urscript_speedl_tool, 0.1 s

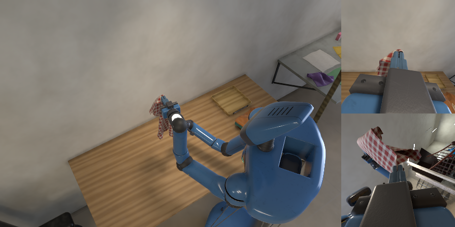R -33 1498 1129, -50 -64 -58, -60 74 -29, 2. L -74 1160 1069, -37 13 92, 93 0 38, 2. Base. Camera 2741, -2 77 64, 100 3 0

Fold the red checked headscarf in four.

speedl(in_tool([0.003, -0.016, 0.023, -0.11, -0.08, 0.07]), a=5) # right
rq_move(254) # right
speedl(in_tool([-0.018, -0.053, -0.024, -0.08, -0.01, 0.01]), a=5) # left
rq_move(255) # left
set_base([0.000, 0.000, 0.00])
